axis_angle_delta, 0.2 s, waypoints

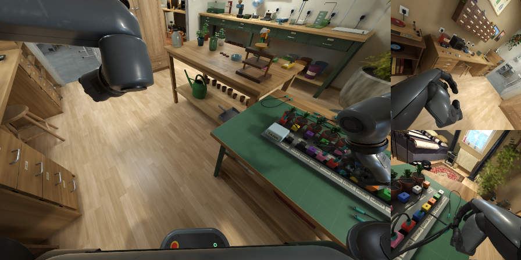R 291 -492 132, 10 -8 -99, -79 -61 -3, 0, tips 17 37 107, 24 49 108, 6 45 63, -14 43 56. L 507 242 344, 90 19 -40, 31 -91 27, 5, tips 17 -31 108, 25 -61 109, 6 -44 75, -13 -40 66. Base. Head -1 47. Camera 129 -2 527, 68 -2 -74, -3 -100 0

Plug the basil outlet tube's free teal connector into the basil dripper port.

right position: -0.2 0.4 -2.8; rotation: 0.00 -0.01 1.00 3.9; thumb: 0.1 0.5 -0.3; index: 0.0 -0.6 -0.4; middle: 0.0 0.0 0.0; ring: 0.0 0.0 0.0
left position: 0.0 0.0 0.0; gripper: 0.4; thumb: 0.0 0.0 0.0; index: 0.1 0.0 0.0; middle: 0.0 0.0 0.0; ring: 0.0 0.0 0.0
base: 0.0 0.0 0.0
